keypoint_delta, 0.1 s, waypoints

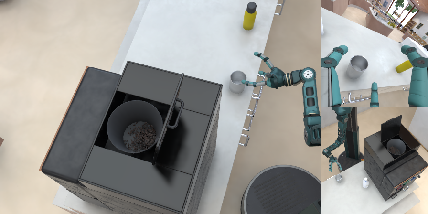R 282 1628 893, -72 33 61, 64 -1 77, 141, tips 0 -79 153, 68 39 152, -68 39 153. Camera 1828, -9 91 40, 100 10 0

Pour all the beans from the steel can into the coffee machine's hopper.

done
